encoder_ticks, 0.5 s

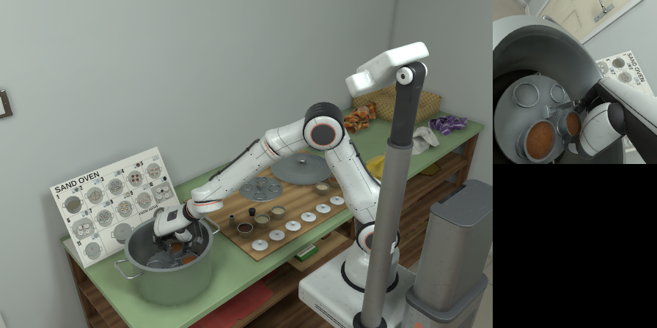R joints -41 22 112 -66 16 44, 570 377 83, 22 -21 -95, 71 70 1, 28, tips 21 33 177, 21 101 178, 9 64 89, -15 61 79, -31 59 72. Torso joints 470. Base. Camera -504 925 1110, 67 -54 -51, -64 -77 -2
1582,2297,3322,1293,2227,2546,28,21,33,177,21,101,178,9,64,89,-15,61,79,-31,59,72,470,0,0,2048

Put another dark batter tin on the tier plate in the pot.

1581,2297,3324,1286,2226,2554,39,21,23,177,21,109,178,9,62,95,-15,59,84,-30,57,76,470,0,0,2048
